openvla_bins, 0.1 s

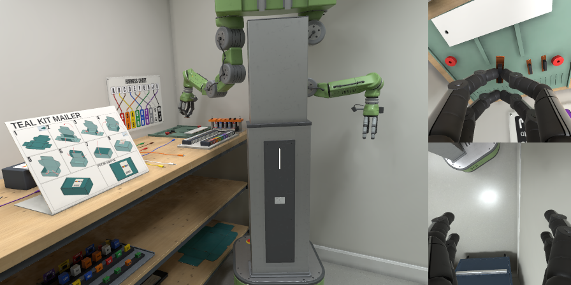R 777 -44 1537, 5 97 22, 51 -21 83, 126, tips 18 -74 147, 18 74 147, -18 74 147, -18 -74 147. L -185 -187 2014, -13 91 40, -73 19 -66, 1, tips 18 8 147, 18 -9 147, -18 -4 146, -18 7 146. Base. Camera 370, -5 -97 -22

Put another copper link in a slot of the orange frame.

128 128 128 128 128 128 255 128 128 128 128 128 128 128 128 128 128 128 128 141 124 125 129 143 131 0 128 128 128 128 128 128 128 128 128 128 128 128 128 128 128
